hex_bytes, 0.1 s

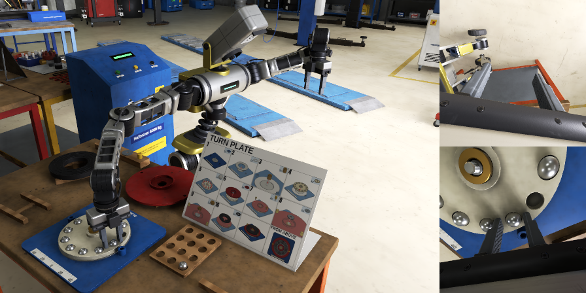R -308 752 867, 0 100 0, 79 0 62, 34. L 389 476 1476, 0 100 0, 54 0 -84, 70. Base. Camera 793, 1 45 89, 100 -1 0

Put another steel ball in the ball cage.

800800800800800800A5F8008008008008008005C4800800800
